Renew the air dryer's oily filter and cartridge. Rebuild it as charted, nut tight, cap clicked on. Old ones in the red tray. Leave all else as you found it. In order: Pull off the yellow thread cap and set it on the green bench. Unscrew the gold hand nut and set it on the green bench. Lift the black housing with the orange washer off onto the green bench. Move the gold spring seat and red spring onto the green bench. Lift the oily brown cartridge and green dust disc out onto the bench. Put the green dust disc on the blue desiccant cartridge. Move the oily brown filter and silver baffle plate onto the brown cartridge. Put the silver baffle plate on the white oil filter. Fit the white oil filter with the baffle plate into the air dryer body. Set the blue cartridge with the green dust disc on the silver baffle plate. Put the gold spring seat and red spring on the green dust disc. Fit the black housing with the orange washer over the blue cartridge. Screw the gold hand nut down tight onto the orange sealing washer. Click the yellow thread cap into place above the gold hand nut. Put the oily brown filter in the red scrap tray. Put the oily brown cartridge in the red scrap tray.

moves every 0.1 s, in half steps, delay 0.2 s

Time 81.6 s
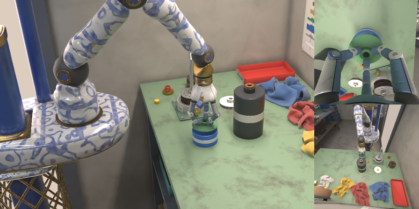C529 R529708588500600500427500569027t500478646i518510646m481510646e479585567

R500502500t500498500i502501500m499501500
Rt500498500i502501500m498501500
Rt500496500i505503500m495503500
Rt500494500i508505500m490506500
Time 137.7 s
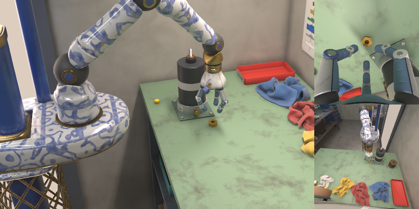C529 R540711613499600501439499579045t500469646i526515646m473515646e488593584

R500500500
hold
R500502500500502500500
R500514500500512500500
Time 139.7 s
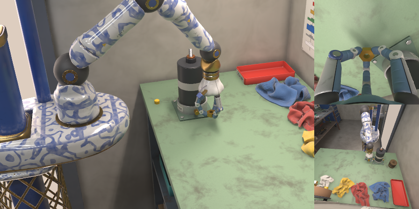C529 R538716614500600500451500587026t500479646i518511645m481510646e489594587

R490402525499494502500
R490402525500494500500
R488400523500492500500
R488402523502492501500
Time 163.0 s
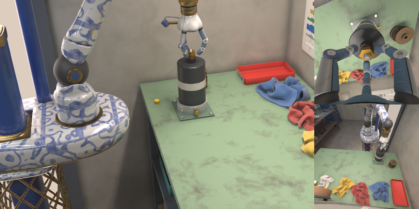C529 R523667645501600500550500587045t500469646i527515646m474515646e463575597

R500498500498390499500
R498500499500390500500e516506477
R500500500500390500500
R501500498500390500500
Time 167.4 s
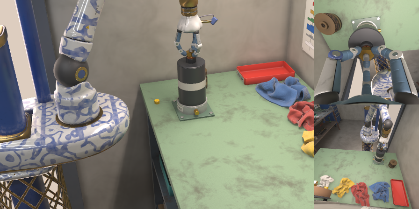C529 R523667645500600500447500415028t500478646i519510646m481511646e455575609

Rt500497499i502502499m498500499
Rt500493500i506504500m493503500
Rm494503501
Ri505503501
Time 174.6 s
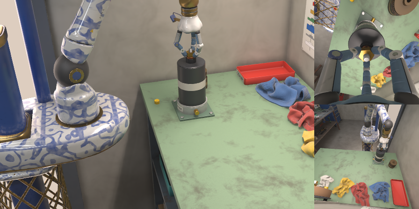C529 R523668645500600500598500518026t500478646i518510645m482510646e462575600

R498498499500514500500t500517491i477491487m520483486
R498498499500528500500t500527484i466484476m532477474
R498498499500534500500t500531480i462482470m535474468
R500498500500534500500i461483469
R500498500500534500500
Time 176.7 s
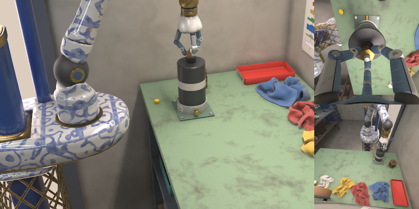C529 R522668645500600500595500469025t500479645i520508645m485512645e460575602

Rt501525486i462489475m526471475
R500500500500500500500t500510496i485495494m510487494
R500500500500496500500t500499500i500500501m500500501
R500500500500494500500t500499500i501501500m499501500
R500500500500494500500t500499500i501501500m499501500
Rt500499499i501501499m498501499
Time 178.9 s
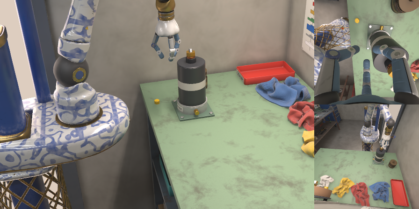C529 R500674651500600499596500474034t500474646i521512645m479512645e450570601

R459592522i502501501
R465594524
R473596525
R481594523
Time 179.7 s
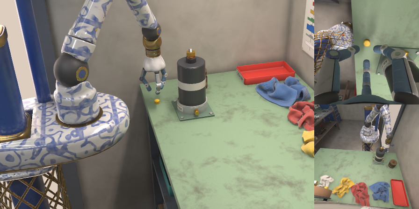C529 R487713661500600499596500474038t500473647i523513647m476513646e460583621

hold
hold
R501518498
R502538497502500501500
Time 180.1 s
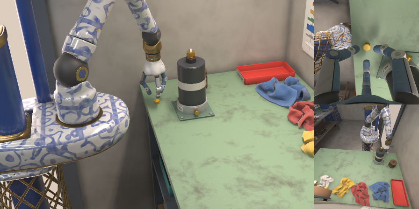C529 R487716661500600499596500474038t500473647i523513647m476513646e461586624

R501544498
R500536500t500503500i498499500m502500501
R500522500t500509500i493496500m506497501
R500510500t500512500i490494500m510495500
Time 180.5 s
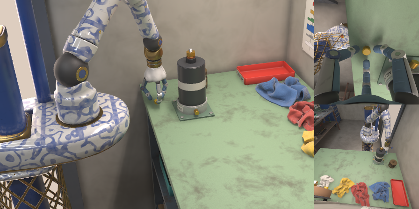C529 R487724661499600500596501474038t500473647i523513647m476513646e464590626

Rt500512500i489494500m511494500
Rt500502499i497498499m504497499
Rt500506497i492495496m508495496
Rt500510494i486492491m514492491
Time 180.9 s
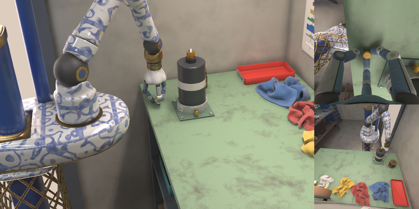C529 R487726661500600500596500474019t500484647i515509647m484509647e465592628

Rt500513494i484491491m516491491
Rm515492492
R502484497
R507456493
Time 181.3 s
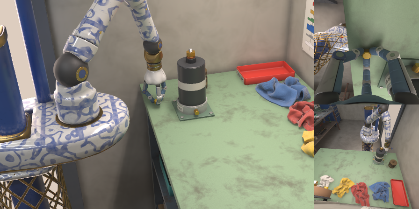C529 R487726661500600500596500474016t500484646i514508646m486508646e465592628

R514426488
R520404485
R524394483
R526392481
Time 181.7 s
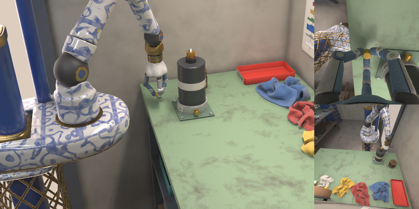C529 R489714659500600500596500474016t500485646i514508646m486508646e463586623

R528392481
R531392481
R531394481
R534394480
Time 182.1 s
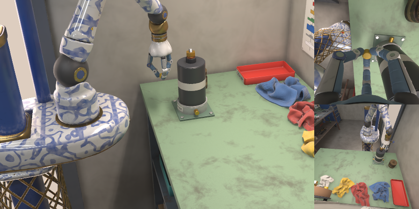C529 R495691656500600501596500474016t500485646i514508646m486508646e456576610

R540396479498500499500
R545398478
R555412478
R571432477i486491492
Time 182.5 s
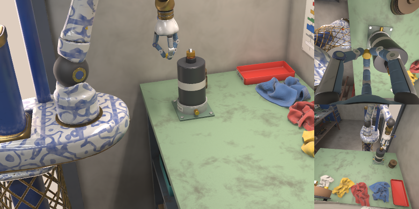C529 R501671652500600501596500474016t500485646i514508646m486508646e450570601

R580460478
R576490480
R555504485
R526504494
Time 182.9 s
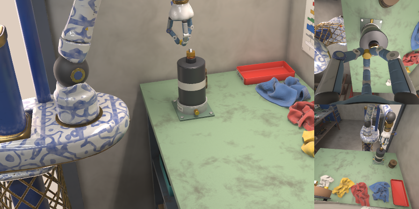C529 R515656647500600500596500474016t500485646i514508646m486508646e453571599

hold
hold
hold
R501508498
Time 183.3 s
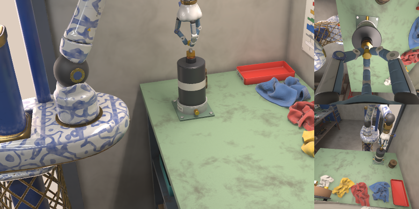C529 R522657645500600500596500474016t500485646i514508646m486508646e458573600

R498516499
R498522499
R500526500t500509496i489493494m511493494
R500518500t500503498i496497498m504498498
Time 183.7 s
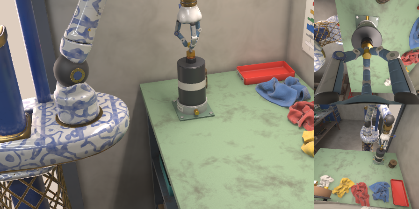C529 R522659645500600500596500474016t500485646i514508646m486508646e458573601

R500508500t500499500i501500500m499500500
R500502500t500499500i501501500m499501500
Rt500498500i501501500m499501500
Rt500498500i502501500m498501500
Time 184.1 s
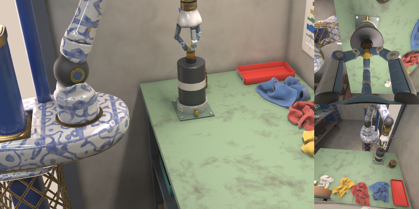C529 R522663645500600500596500474018t500483646i515508646m485509646e459574601

Rt500496500i503502500m497502500
R500498500t500497500
R500496500t500497500
hold
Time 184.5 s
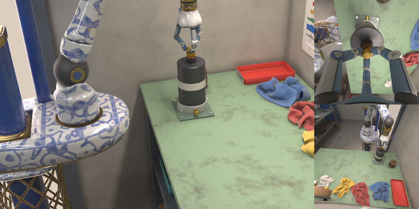C529 R522663645500600500596500474024t500480646i518510646m482510646e459574601

Ri501501500
Rt500499500m499500500
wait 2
R500492500
R500482500t500502500i498499500m501499500
R498478499t500504500i496498500m503498500
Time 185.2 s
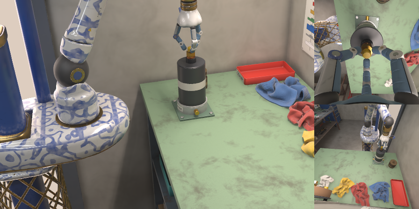C529 R522662645500600500596500474029t500477646i519511646m480511646e459574601

R498482499
R501488498t500504500i496498500m503498500
Rt500504500i496498500m504498500
Rt500504500i496498500
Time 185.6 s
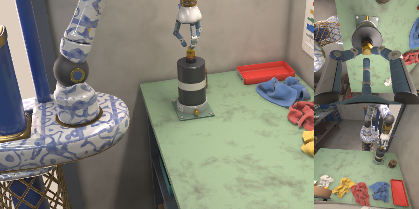C529 R522658645500600500596500474024t500480646i517510646m482510646e458573600

Rt500504500i496497500m504498500
R500502500t500504500i496497500m504498500
R500504500t500504500i496497500
R500506500t500504500i496498500m504498500
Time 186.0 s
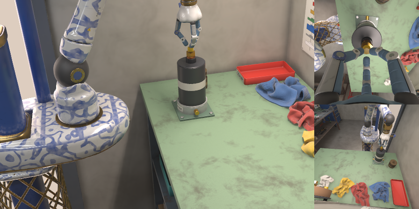C529 R522658645500600500596500474016t500484646i513508646m485508646e458573600

R500506500t500504500i496498500m504498500
R500508500t500504500i496498500m504498500
R498512499t500504500i500500499m504498500
R498516499t500502500i500500499m500501500
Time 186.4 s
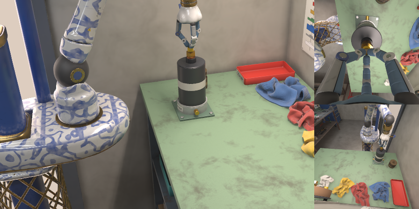C529 R523659645500600500596500474005t500490646i509505647m490506646e458573601

R500520500t500504498i493496496m506496497
Rt500504497i490495496m507495496
R500518500
hold
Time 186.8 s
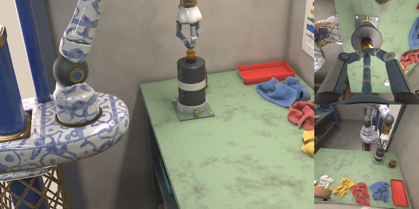C529 R522659645501600500596500474004t500492646i510506647m491506646e458573601

hold
R497502500499498502500
R499490504499494502500i491495496m507496497
R505486513499484502500t500496500i498499497m500500498
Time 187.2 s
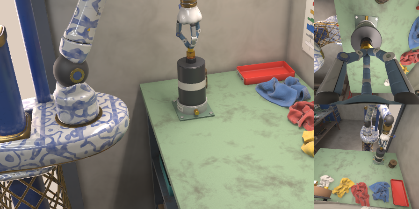C529 R523659645501600501596499474004t500491646i509505647m491505646e458573600

R511488525500474500500t500484502i512507500m488507501
R519502546500466500500t500476501i520512500m480511501
R523514561500464500500t500479501i519511501m481511501
R520528568500464500500m488507501
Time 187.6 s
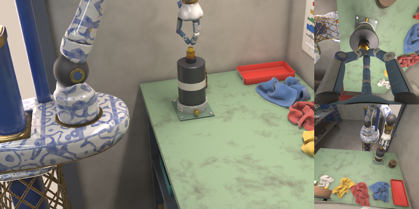C529 R524657649500600500599500488012t500485646i511506645m488507645e460574602

R516542570500462500500
R510558571501462498500
R506568571501464498500
R500574569501464498500
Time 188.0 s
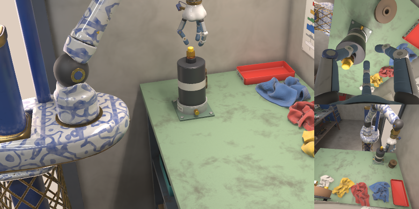C529 R528663662499600499599501513046t500468646i526515646m473515647e468583610

R500580569501464498500
R501578570503462500500
R504574567503462500500
R505566562501464498500
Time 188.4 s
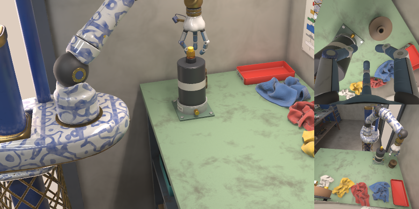C529 R529681679500600499590501543047t500468646i527516646m473516647e475595620

R509554553501466498500
R507538535501472498500
R506522516501478498500
R501508506
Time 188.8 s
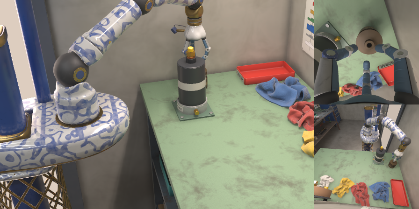C529 R530694692499600500576501565047t500468646i527516646m473516647e480610630

hold
R500500500500500500500
hold
hold
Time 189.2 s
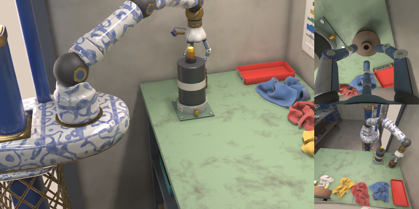C529 R530696693500600500571500570047t500468646i527516646m473516647e481614631

R500518497
R501538496
R501544498
R502536501t500502500i498499500m503498500
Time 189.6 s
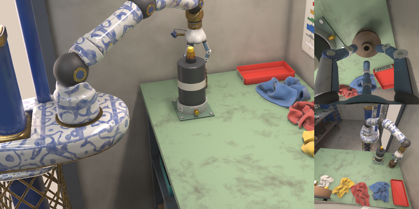C529 R530699693500600500571500570047t500468646i527516646m473516647e481614632

R500522500t500508500i493496500m508496500
R500508500t500511500i490494500m511494500
Rt500511500i490494500m510494500
R500500500t500505500i496498500m505497499
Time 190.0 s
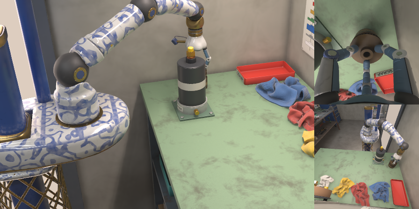C529 R531706693500600500571500570043t500470646i525515646m475514647e482618632

Rt500501500
Rt500505498i492496496m508496496
Rt500510495i486492492m514492492
Rt500513494i483490491m518490491
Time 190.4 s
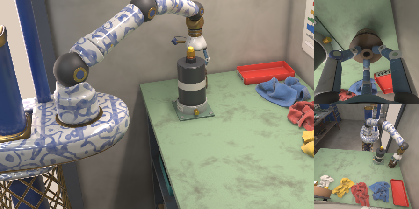C529 R531706693500600500571500570029t500478647i520511647m481511647e482618632

R505492494m517491491
R513476485
R533470467
R558476443
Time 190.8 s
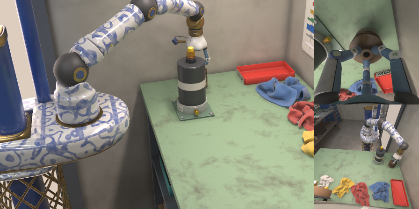C529 R531705692500600500571500570026t500479646i518511646m482510646e482617632

R574488428
R579500424
R571508432
R558508446
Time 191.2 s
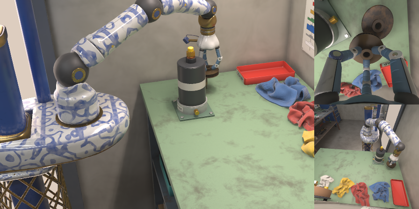C529 R542701682500600500571500570026t500479646i518511646m482510646e487616626

R537504465
R515500486
hold
R500500500
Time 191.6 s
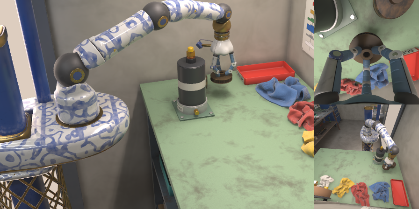C529 R555702670499600500571500570026t500479646i518511646m482510646e492621621

hold
hold
B502503500
B507514500
B513528500
